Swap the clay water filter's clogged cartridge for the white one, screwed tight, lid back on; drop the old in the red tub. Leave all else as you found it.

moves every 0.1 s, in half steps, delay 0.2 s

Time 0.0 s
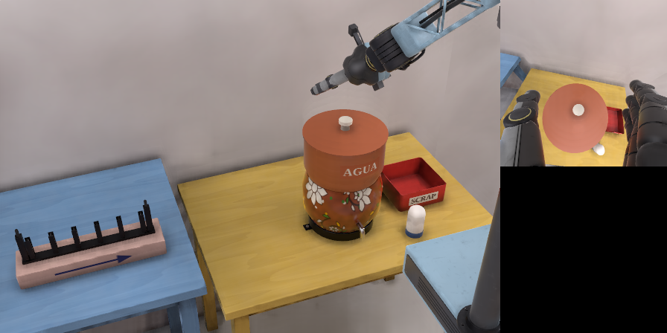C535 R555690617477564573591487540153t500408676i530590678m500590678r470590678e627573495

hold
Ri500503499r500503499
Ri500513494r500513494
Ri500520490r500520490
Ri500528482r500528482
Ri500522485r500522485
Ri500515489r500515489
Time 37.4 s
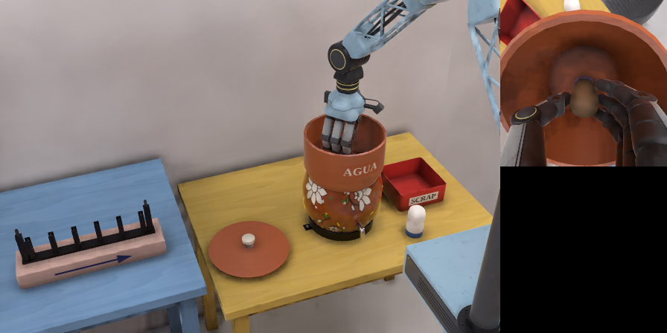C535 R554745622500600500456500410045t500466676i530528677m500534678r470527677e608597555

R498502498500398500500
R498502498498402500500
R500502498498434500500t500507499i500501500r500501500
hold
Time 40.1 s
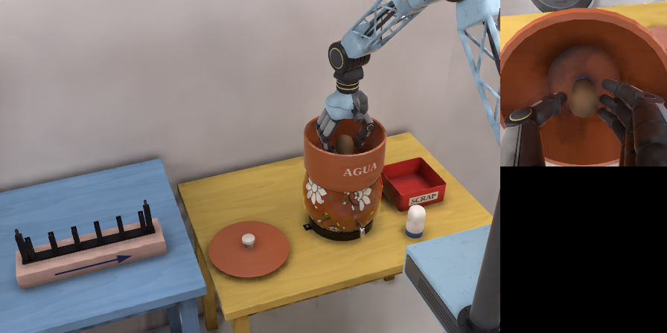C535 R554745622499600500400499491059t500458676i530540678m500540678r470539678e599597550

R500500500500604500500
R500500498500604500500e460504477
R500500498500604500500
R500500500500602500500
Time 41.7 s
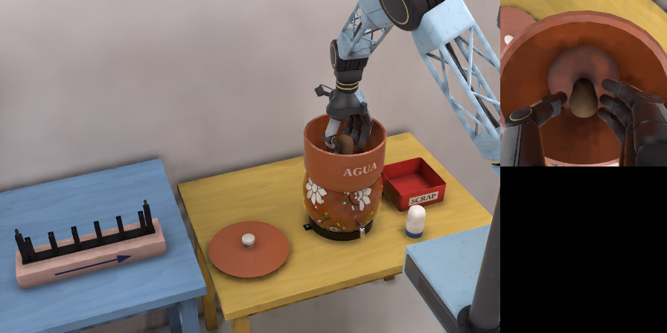C535 R554745622500600500571500570059t500458676i530540678m500540678r470539678e572602535

hold
Rt500513501i500493501m500493502r500494502
Rt500512501i500491500m500495502r500492501
Rt500512501i500490500m500494502r500492501
Rt500513500i500490499m500492500r500490499
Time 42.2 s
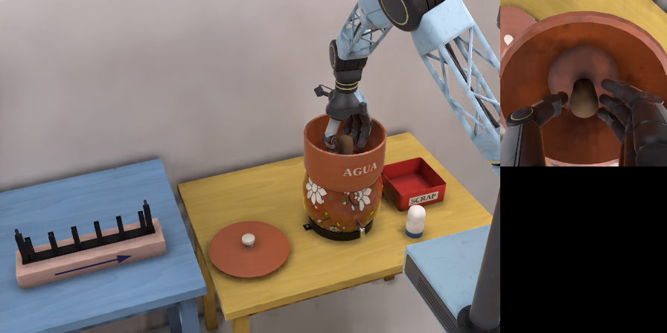C535 R554745622500600500571500571052t500462676i530537679m500537679r470537679e572602535

Rt500513500i500490499m500491500r500490499
Rt500515499i500490499m500490500r500490499
Ri500490499m500490499r500490499
Ri500490498m500489498r500491498
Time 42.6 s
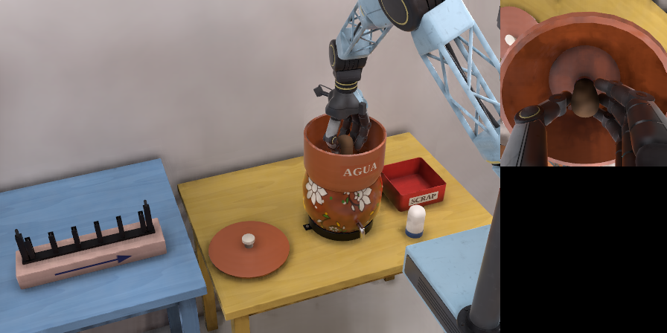C535 R554744621500600500571500571045t500468678i530525678m500536681r470526678e572602534

Ri500490498r500490498
Ri500490498r500490498
hold
Ri500490497
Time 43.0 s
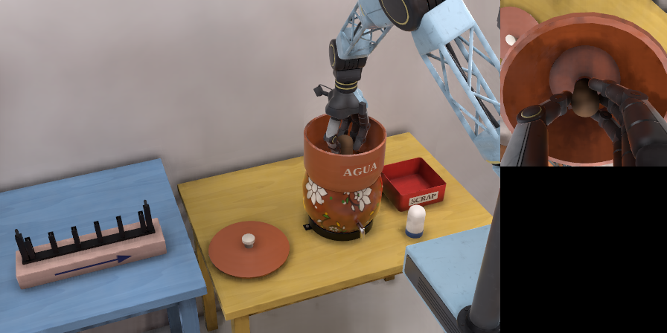C535 R554744621500600500571500571045t500468679i530515677m500536681r470519678e572601534

R504504502500494500500t500511497i500500501m500490497r500498500
R504504500500458500500i500498501r500495500
R504504500502420500500i500497501m500491497
R504502500502400500500i500495500m500492497r500494499
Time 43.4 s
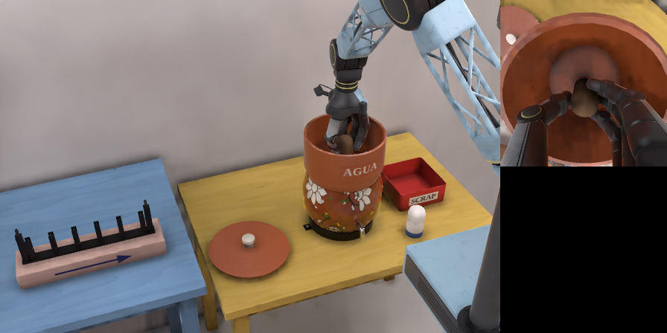C535 R554744621500600499563501578045t500468679i530514678m500536681r470519679e574601535

R504502500500396500500t500510497i500494500r500493499
R504502500500394500500i500493499m500493497
R504502500500394500500m500494498r500493499e535492519
R504502498500396500500t500509497m500496498r500492499
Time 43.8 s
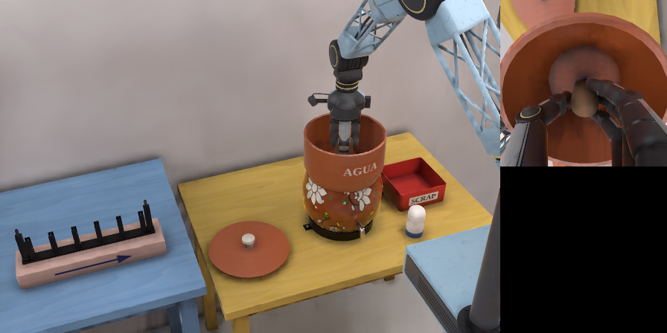C535 R554744621500600500495500600045t500467679i530512679m500535680r470517679e582598539

R502502498500398500500
R504500500500398500500t500508497r500491499
R504500500498400500500m500498499r500491498
R504500500498400500500t500507497i500497499r500493498
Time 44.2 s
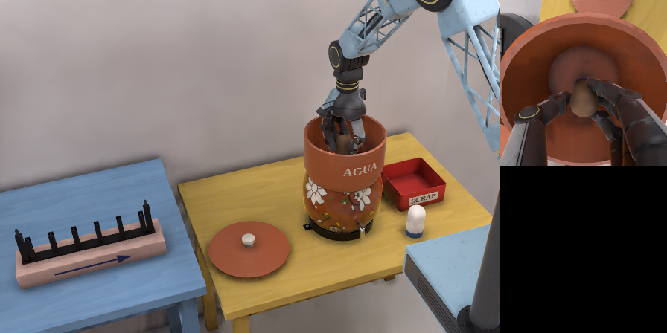C535 R554744621500600501436499577046t500466678i530511679m500535679r470516680e588597542

R504500500498400500500t500515496i500494498m500495499r500492497
R504500500498400500500t500523492i500490495m500490497r500489495
R504500502498400500500t500530489i500486494m500486497r500484494
R504498502498400500500i500486494r500484494e531502518
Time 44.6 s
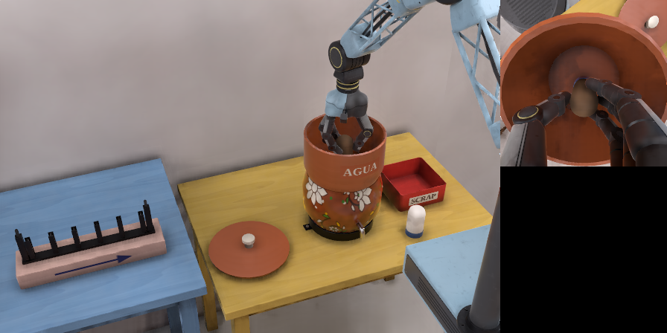C535 R554744621500600500401500517045t500466678i530511679m500535679r470516680e595596546

R504498502500400500500
R502498504500400500500m500486497r500484494
R502498504500400498500
R500496504500400498500
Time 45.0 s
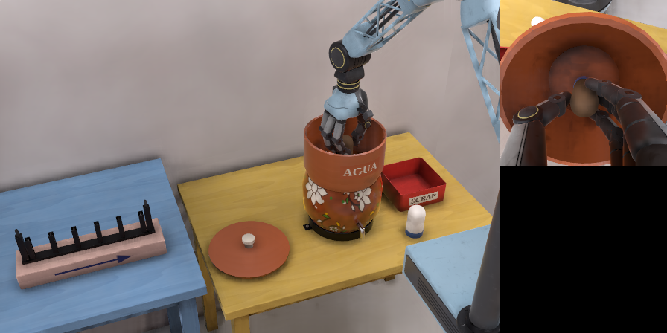C535 R555744622499600500420500440044t500467677i530510679m500534678r470515679e604596552

R500496504500402498500
R500496504500400500500
R500496504500398500500
R500496504500396500500
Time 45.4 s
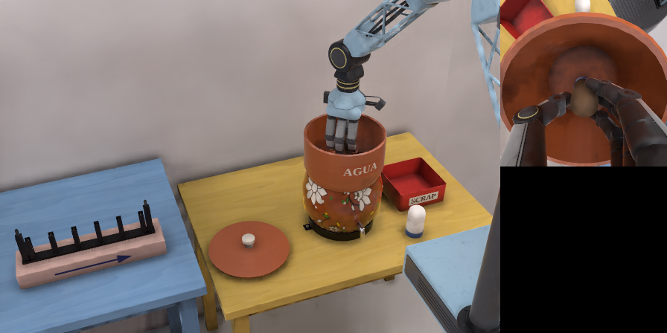C535 R555744622500600500479500402044t500467677i530510679m500534678r470516679e612598556

R498498502500396500500e529508520
R498498502500412500500
R498498500502450500500
hold
